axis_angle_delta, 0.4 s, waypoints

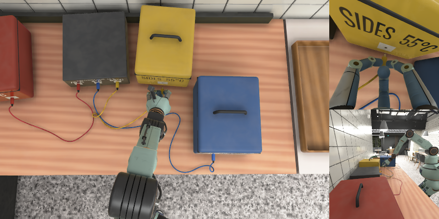R 636 147 53, 69 15 -71, 15 -99 -6, 13, tips 0 -12 140, 3 10 145, 18 -11 96. Base. Camera 377 38 1192, 17 6 -98, 41 -91 2

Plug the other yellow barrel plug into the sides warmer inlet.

position: 1.9 0.9 -0.2; rotation: 0.27 -0.56 0.78 1.3; gripper: 0.0; thumb: 0.0 1.1 -0.6; index: -0.5 -1.6 -0.6; middle: 0.0 0.0 0.0
base: 0.0 0.0 0.0
